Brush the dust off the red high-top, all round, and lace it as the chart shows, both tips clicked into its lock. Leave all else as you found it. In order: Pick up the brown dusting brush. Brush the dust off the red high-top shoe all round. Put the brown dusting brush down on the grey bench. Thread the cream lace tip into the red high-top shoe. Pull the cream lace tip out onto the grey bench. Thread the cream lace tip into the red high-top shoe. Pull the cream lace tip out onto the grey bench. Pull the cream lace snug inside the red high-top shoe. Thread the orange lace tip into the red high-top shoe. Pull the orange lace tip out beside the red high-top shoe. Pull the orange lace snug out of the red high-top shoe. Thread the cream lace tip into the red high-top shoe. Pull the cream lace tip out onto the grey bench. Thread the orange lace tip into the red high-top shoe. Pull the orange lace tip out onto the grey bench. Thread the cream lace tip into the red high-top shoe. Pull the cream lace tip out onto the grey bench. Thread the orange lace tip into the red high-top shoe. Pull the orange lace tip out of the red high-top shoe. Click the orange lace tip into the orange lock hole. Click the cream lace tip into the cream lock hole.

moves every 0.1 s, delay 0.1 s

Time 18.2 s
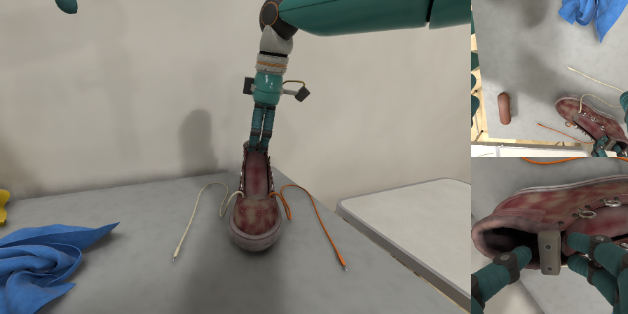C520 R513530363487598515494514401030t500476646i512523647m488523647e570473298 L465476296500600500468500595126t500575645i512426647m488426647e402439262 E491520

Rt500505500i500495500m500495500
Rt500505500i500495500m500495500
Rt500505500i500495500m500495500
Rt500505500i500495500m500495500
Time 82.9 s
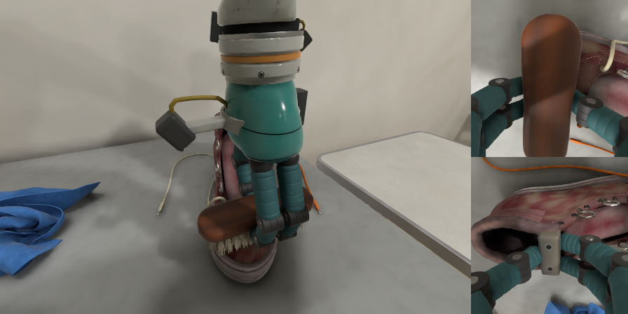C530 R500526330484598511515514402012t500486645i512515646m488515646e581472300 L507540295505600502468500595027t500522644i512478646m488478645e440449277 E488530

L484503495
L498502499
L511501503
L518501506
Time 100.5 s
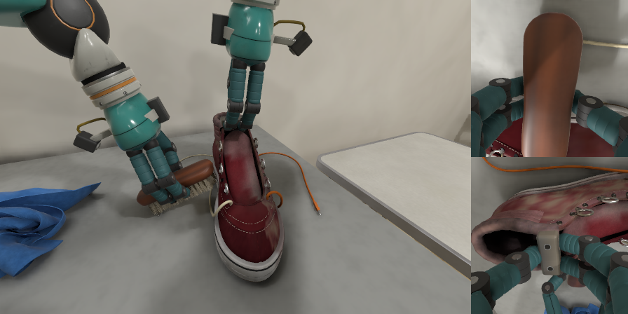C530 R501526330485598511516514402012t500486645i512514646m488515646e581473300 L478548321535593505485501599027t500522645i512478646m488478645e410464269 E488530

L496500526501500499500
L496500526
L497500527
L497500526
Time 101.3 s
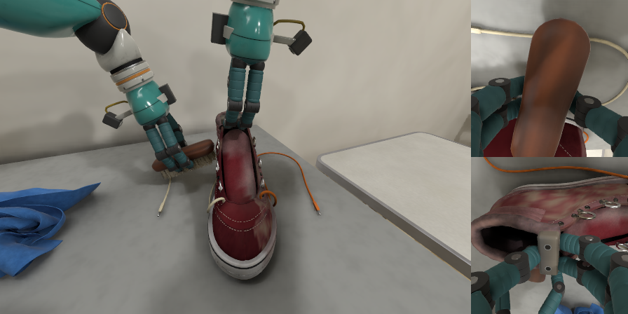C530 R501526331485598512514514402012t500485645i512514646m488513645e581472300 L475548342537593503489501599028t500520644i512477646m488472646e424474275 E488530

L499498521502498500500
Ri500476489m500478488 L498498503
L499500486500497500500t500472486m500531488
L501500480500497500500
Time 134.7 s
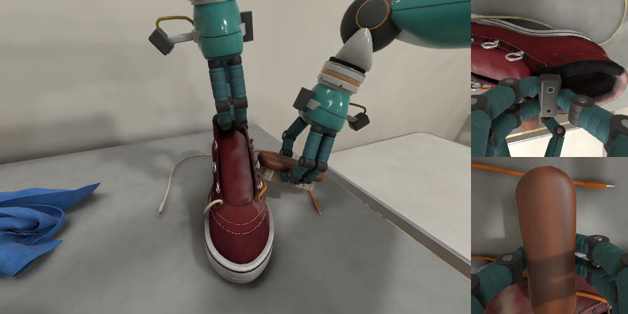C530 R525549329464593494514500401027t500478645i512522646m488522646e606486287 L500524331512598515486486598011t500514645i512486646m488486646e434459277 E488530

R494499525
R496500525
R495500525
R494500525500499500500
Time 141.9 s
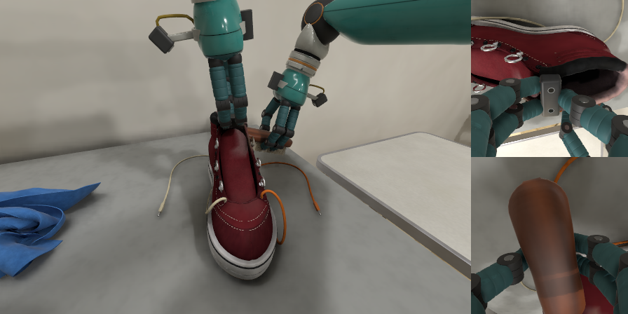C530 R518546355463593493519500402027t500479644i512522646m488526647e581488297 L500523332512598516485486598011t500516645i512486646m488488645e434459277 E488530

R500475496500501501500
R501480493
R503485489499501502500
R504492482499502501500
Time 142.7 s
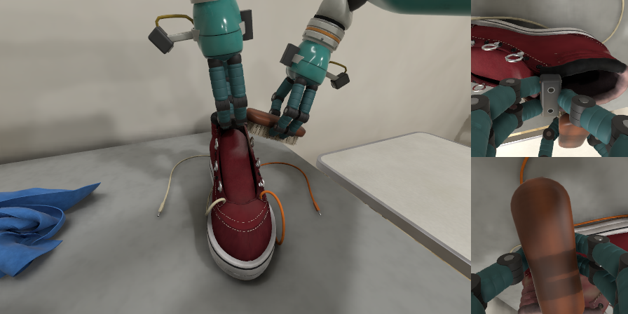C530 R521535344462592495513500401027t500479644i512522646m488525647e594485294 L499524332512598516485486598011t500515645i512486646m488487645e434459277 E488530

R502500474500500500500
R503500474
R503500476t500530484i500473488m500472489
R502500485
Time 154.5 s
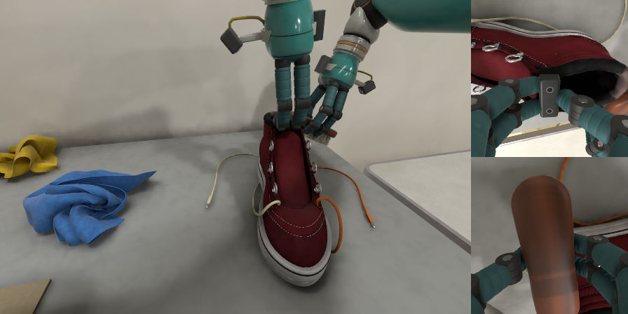C530 R541540357461591483508485401027t500478645i512521645m488523646e587486296 L522524330514598512502487599011t500514644i512485646m488486646e454462278 E488530

R499491500
R500511501
R500524502
R500526501
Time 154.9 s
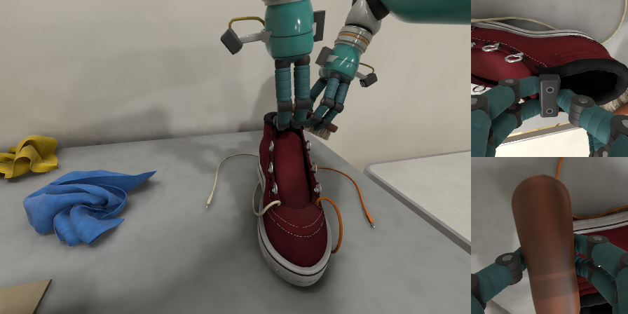C530 R541536357461591483508485402027t500478645i512521645m488523646e588485296 L522524331514598513502487599011t500515644i512485646m488486646e454462278 E488530

R500524501
R500523500
R500509499
R499491498
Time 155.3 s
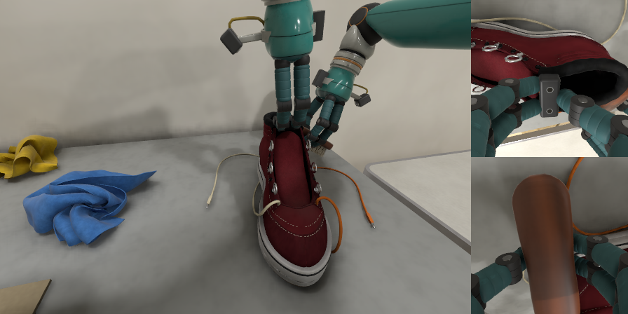C530 R541547357461590482508484402027t500478645i512521645m488523646e585489296 L522524331514598512502487599011t500515644i512485646m488486646e454462278 E488530

R499478498m500478493
R498474498
R499473498
R499475498t500532484m500477492
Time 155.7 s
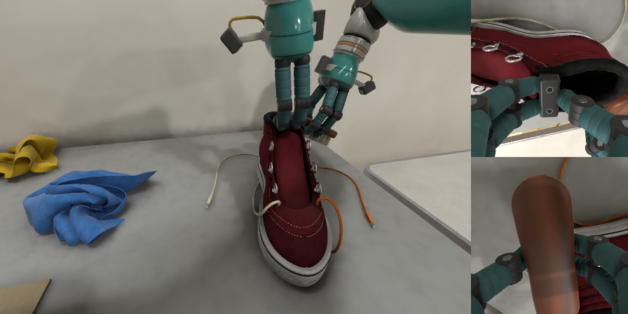C530 R541539357461591483508485401027t500478645i512521645m488523646e587487296 L522524330514598512502487599011t500514644i512485646m488486646e454462278 E488530

R499482499
R499491500
hold
hold
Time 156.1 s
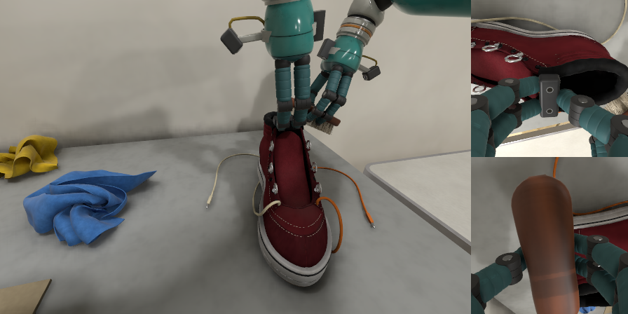C530 R541533356461591483508485402027t500478645i512521645m488523646e589484296 L522524330514598512502487599011t500514644i512485646m488486646e454462278 E488530

R500497501
R499493504
R497488508502499500500
R494485512504499499500
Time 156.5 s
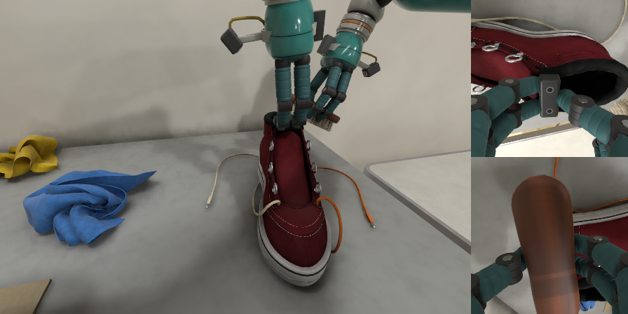C530 R541531358461590483509485402027t500478645i512521645m488523646e588483297 L522524331514598512502487599011t500514644i512485646m488486646e454462278 E488530

R486484517509498498500
R478484521513496497500
R472484522516495496500
R470485523518495495500
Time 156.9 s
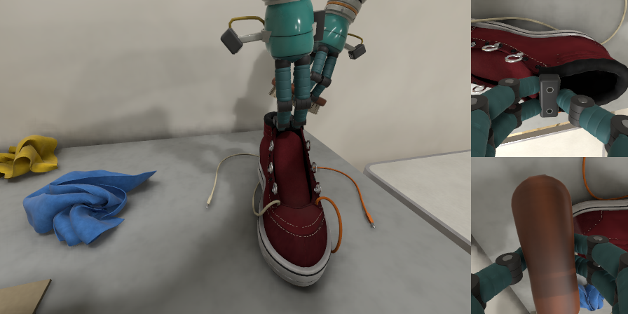C530 R534524365465593495513499401027t500478645i512521645m488523646e582478299 L522524331514598512502487599011t500514644i512485646m488486646e454462278 E488530

R470485523518495495500
R472485522517495495500
R478489517513496496500
R485493512509497497500
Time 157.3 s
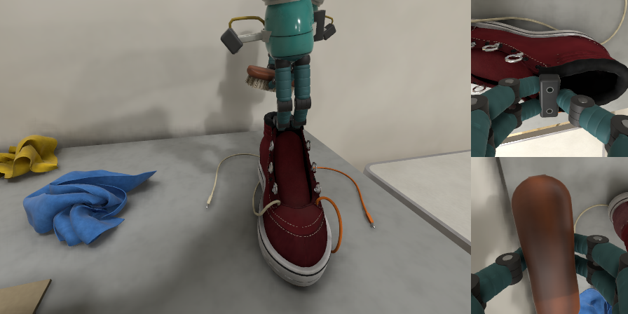C530 R521518375471594516521522405027t500478645i512521645m488523646e575474301 L522524331514598512502487599011t500514644i512485646m488486646e454462278 E488530

R493497506
R498498502502500500500
hold
hold
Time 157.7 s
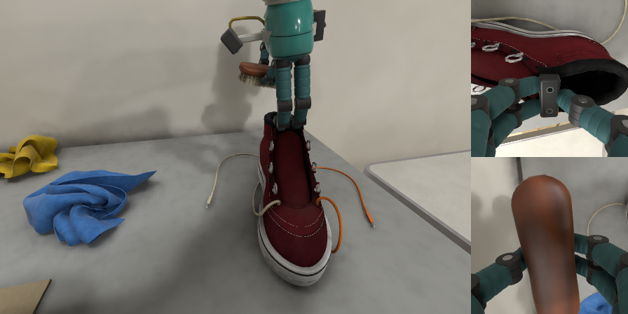C530 R519517378473594521523528407027t500478645i512521645m488523646e572473302 L522524331514598512502487599011t500514644i512485646m488486646e454462278 E488530

hold
hold
R505504497497501500500
R510508494494502501500
R517513489491504502500
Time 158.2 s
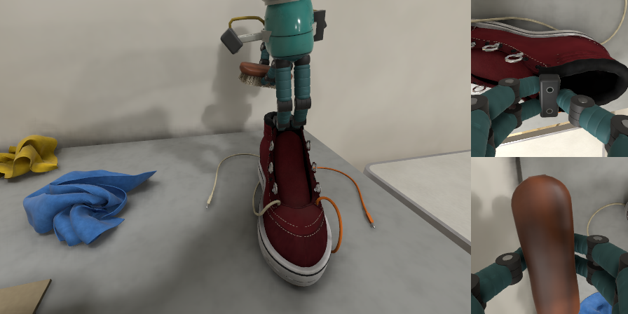C530 R519517378473594521523527407027t500478645i512521645m488523646e572473301 L522524331514598512502487599011t500514644i512485646m488486646e454462278 E488530

R522516485488505502500 Lt500469483m500525488
R524519483486505501500
R525520483486506501500
R523521484486505501500
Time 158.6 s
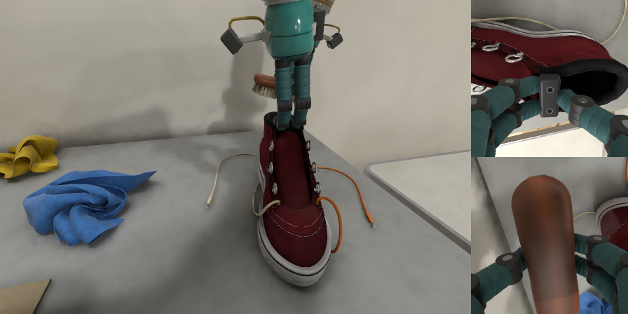C530 R528524371471596506516511402027t500478645i512521645m488523646e577477300 L522524331514598512502487599011t500515645i512485646m488486646e454462278 E488530

R521523484487504501500
R516527485488503500500
R511530487490502499500
R507529488491500499500
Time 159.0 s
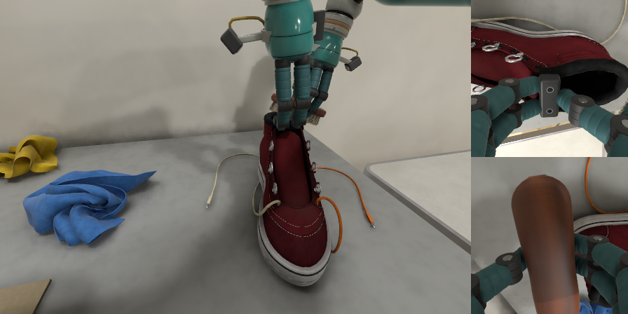C530 R537534364470595490509492401027t500478645i512521645m488523646e579481299 L522524331514598513502487599011t500515645i512485646m488486646e454462278 E488530

R505523490494500499500
R502514492497500499500
R501507494
R500502497499500499500
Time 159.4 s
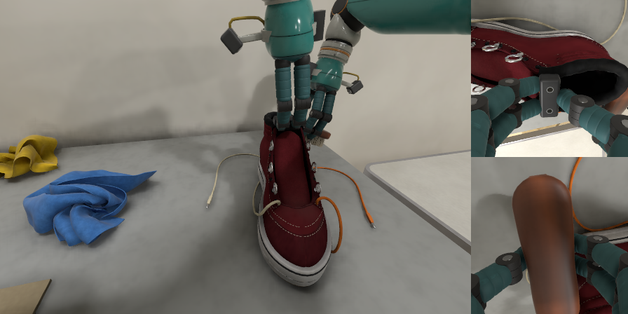C530 R539544359471594481508483402027t500478645i512521645m488523646e577485299 L522524330514598512502487599011t500515645i512485646m488486646e454462278 E488530

hold
hold
hold
hold
R499500496
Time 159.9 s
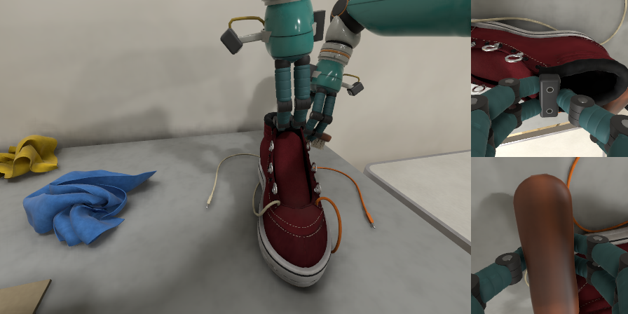C530 R539544359471594481507482402027t500478645i512521645m488523646e577485298 L522524330514598512502487599011t500515645i512485646m488486646e454462278 E488530

R499500494e510500498
R500500500500500500500e499500500 L500500500500500500500
R499500502500499500500
hold
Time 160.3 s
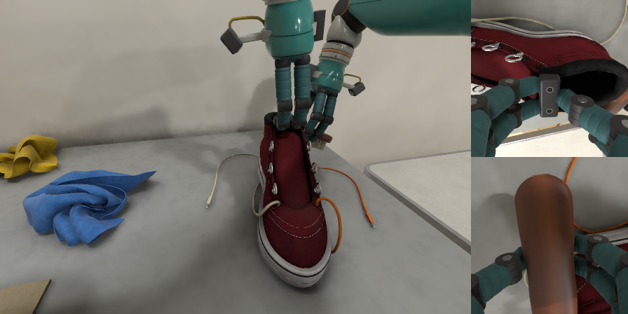C530 R539544358472594481506482402027t500477645i512521645m488522646e579486298 L522524330514598512502487599011t500514645i512485646m488486646e454462278 E488530

hold
hold
hold
hold
R499504499500498499500
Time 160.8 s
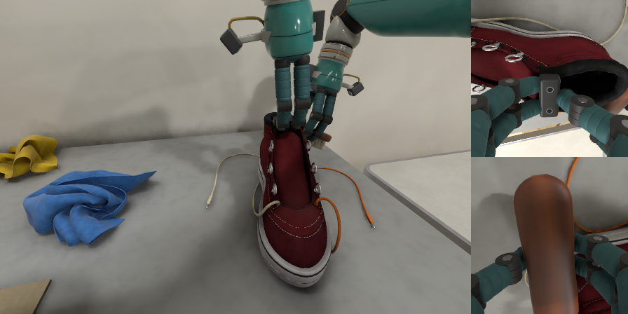C530 R539544359472594481507482402027t500478645i512521645m488522646e578486298 L522524330514598512502488599011t500514645i512485646m488486646e454462278 E488530

R499509499500498497500
R499513500500499496500
R499514499501499495500
R499507499501499497500
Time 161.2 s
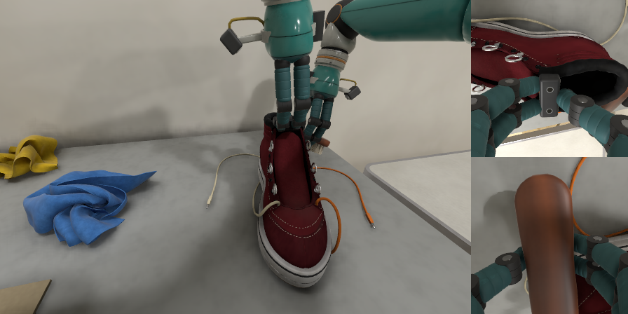C530 R539548359475595480508482402027t500478645i512521645m488522646e575486299 L522524330514598512502488599011t500514645i512485646m488486646e454462278 E488530

R500497499500499501500
R501490499500500503500
R500488498500500503500
R500494499
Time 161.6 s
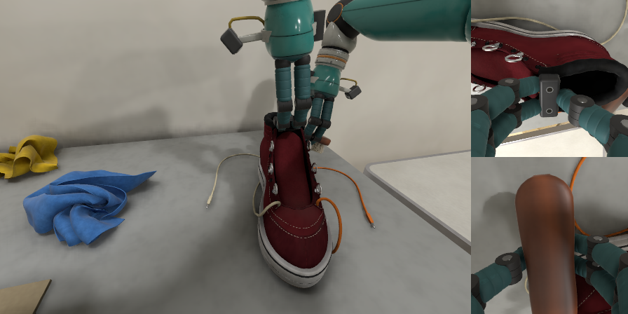C530 R539547359474595481507482402027t500478645i512521645m488522646e576486298 L522524330514598512502488599011t500514645i512485646m488486646e454462278 E488530

R499504500500499499500
R499511500500498497500
R499513500500498496500
R500507499500499498500
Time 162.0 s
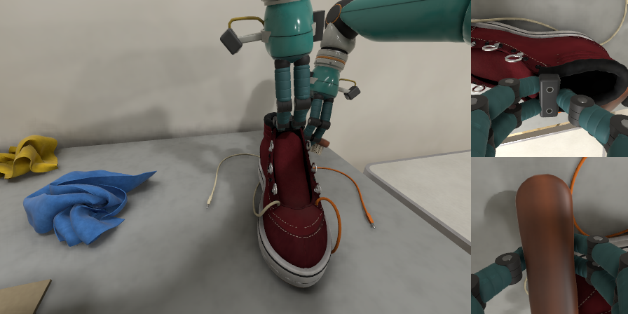C530 R539548359476595481508482402027t500478645i512521645m488522646e575486299 L522524330514598512502488599011t500514645i512485646m488486646e454462278 E488530

R500497498500500501500
R501490498500500503500m500479493
R500488499500500504500
R499494499500499502500
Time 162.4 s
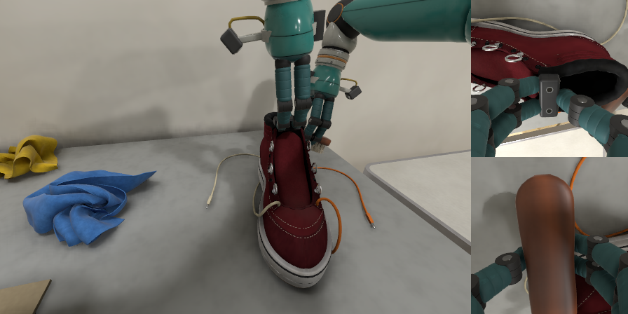C530 R539546359474595481508482402027t500478645i512521645m488522646e576486298 L522524330514598512502488599011t500514645i512485646m488486646e454462278 E488530

R499504500500499498500
R499511500500499496500 Li500526487
R499513499500499496500
R500506499
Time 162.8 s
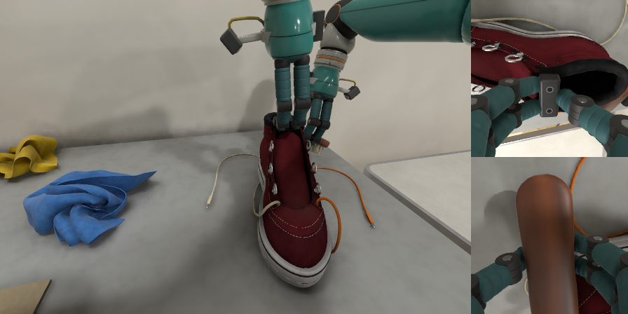C530 R539548359476595481508482402027t500478645i512521645m488522646e575486299 L522524330514598512502488599011t500514645i512485646m488486646e454462278 E488530

R501497499500499501500
R501490499500500503500
R501488499500500504500
R500494499500499502500
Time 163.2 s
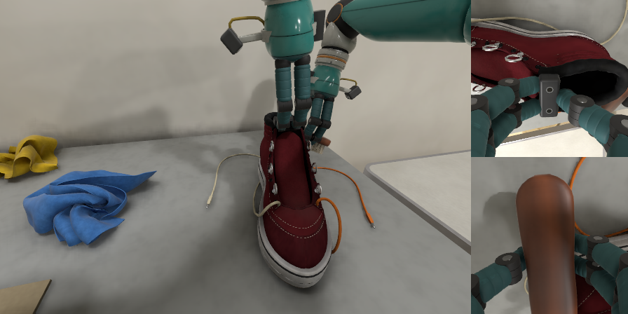C530 R539546359474595481508482402027t500478645i512521645m488522646e576486298 L522524330514598512502488599011t500514645i512485646m488486646e454462278 E488530

R499504500500499499500
R499511500500499496500
R499513500501499496500
R500507499
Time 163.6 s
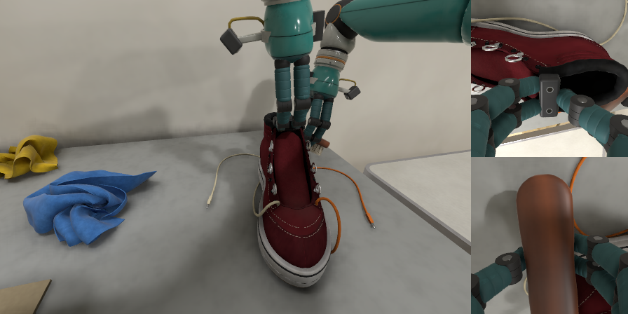C530 R539548359476595481508482402027t500478645i512521645m488522646e575486299 L522524330514598512502488599011t500514645i512485646m488486646e454462278 E488530

R501497498500500501500
R501490499499500503500
R500488499500500503500
R500490499500499503500
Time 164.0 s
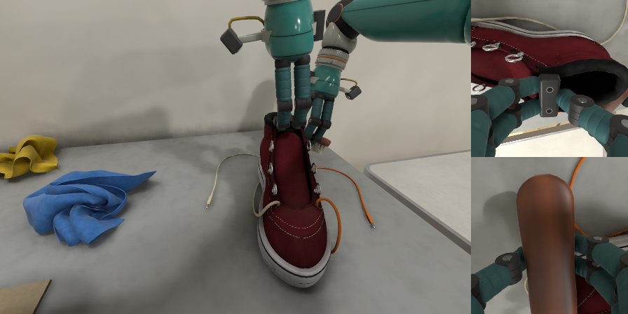C530 R539546359474594480508482402027t500478645i512521645m488522646e576487298 L522524330514598512502488599011t500514645i512485646m488486646e454462278 E488530

hold
hold
R500500500500500500500
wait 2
R500497501
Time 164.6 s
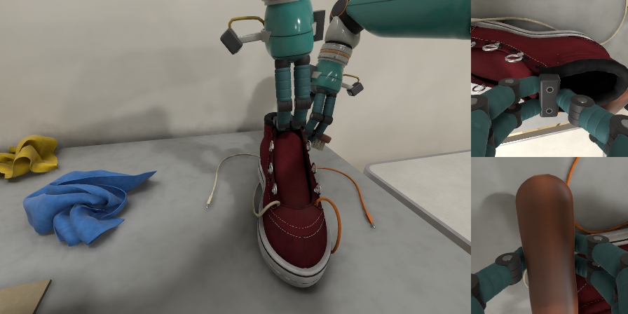C530 R539544358472594481508482402027t500478645i512521645m488523647e577486298 L522524330514598512502488599011t500514645i512485646m488486646e454462278 E488530

R500494503
R499486507502499500500
R498478511504499500500
R494469515509498500500
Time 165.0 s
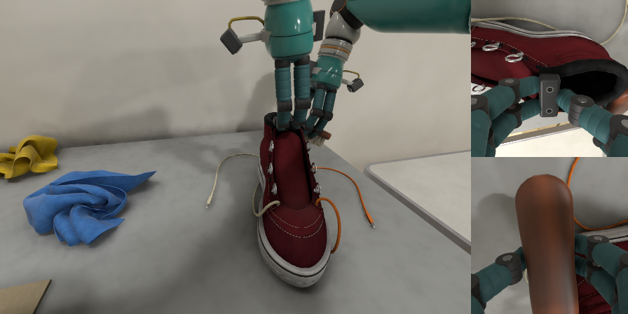C530 R539541360472594481509483402027t500478645i512521645m488523647e576484299 L522524330514598512502487599011t500514645i512485646m488486646e454462278 E488530

R489462517514497500500
R482464518517496500500
R475470519517495500500
R469477520517494500500
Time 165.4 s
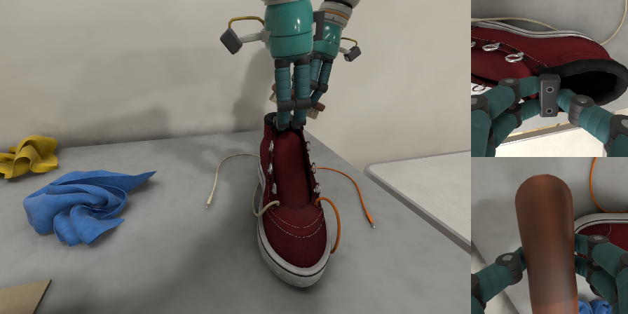C530 R535527367473596498513501401027t500478645i512521645m488523647e578479300 L522524330514598512502487599011t500514645i512485646m488486646e454462278 E488530

R466480520516494500500
R472484517513495500500
R480489512510496499500
R490495507506498499500
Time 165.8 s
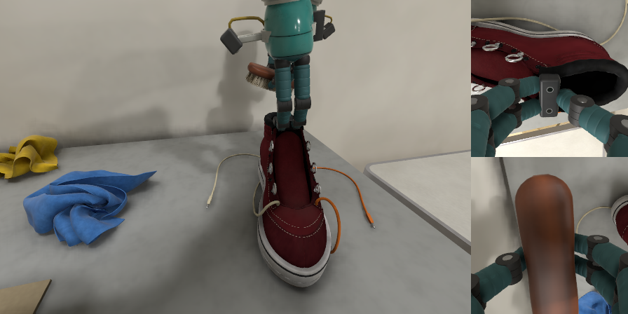C530 R521518376472595517521523405027t500478645i512521645m488523647e573476301 L522524330514598512502488599011t500514645i512485646m488486646e454462278 E488530

R496498503
hold
hold
Lt500472485i500524489m500523489
Lt500487495i500511496m500511496
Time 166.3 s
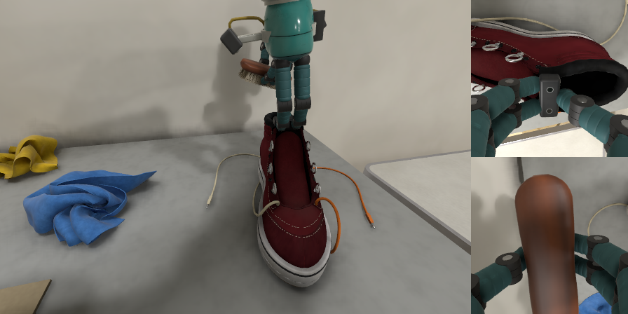C530 R519517378473594521523528407027t500478645i512521645m488523647e571475301 L522524330514598512502487599012t500515645i512485646m488486646e454462278 E488530

Lt500501500i500499500m500499500
Lt500502500i500498500m500498500
Lt500502500i500497500m500497500
Lt500503500i500497500m500497500
Lt500508500i500492500m500492500
Lt500508500
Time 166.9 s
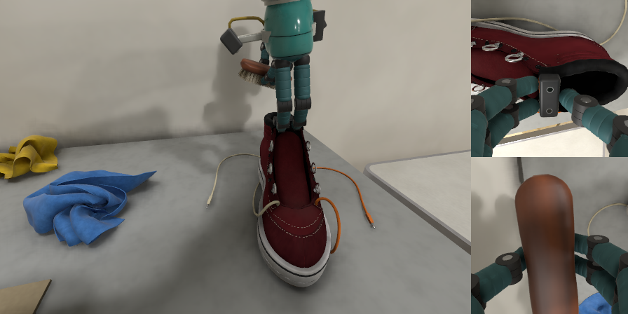C530 R519517378473594521523528407027t500478645i512521645m488523647e571475301 L522524330514598512502487599018t500518645i512482646m488483646e454462278 E488530

hold
Lm500497500
hold
hold
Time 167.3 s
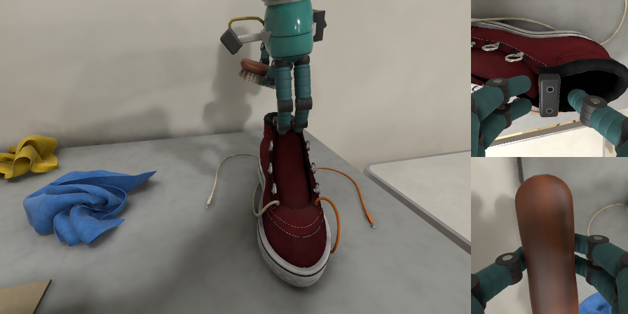C530 R519517378473594521523528407027t500478645i512521645m488523647e571475301 L522524330514598512502487599033t500526645i512475646m488476646e454462278 E488530

R507500493499502499500 L500494498
R517500484497505499500 L498486496
R529499475495508498500 L495479495501500500500
R537499468494511497500e545505489 L488477496
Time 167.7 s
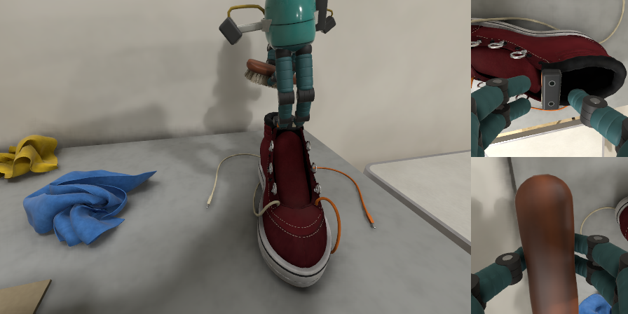C530 R524517373475595520519525405027t500478645i512521645m488523647e576476300 L521520329514598513502487599034t500526645i512475646m488475646e453461278 E488530

R541499464494512496500e548503486 L473483500501500501500
R542500462494512495500e545502483 L459493506500499502500
R536501459494510496500 L452505513500499505500
R529503457494508496500 L454512517500499508500
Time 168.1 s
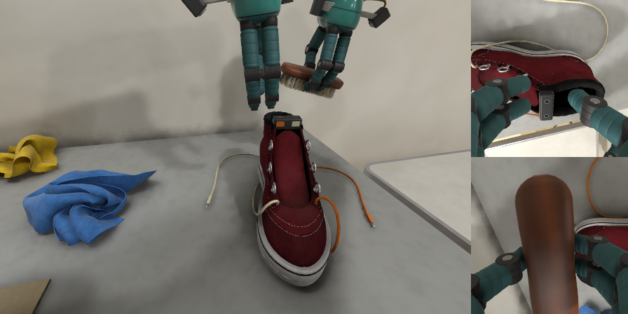C530 R541516358484597516503517402027t500478645i512521645m488523647e596478295 L508514331512598514501486599034t500526645i512475646m488475646e442456278 E488530

R520509452494504495500 L464515516499499509500
R512510449494502495500 L475511512500499508500
R508511446494501495500 L488506506
R507512446494500495500 L496502502
